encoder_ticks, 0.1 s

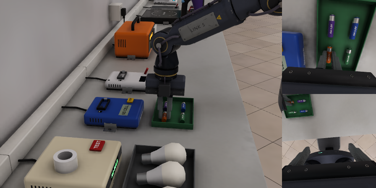R joints -47 19 -9 86 -13 88 40, 376 -34 286, 0 0 -100, 0 -100 0, 110. L joints 3 49 10 77 -32 60 -68, 569 190 19, 0 0 -100, -100 0 0, 13. Torso joints 541. Camera 504 1095 492, 14 -90 -41, -99 -15 0
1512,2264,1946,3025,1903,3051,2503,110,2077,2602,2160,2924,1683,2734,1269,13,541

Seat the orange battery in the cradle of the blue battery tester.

1512,2263,1946,3025,1903,3051,2504,110,2074,2588,2165,2913,1689,2759,1263,0,541
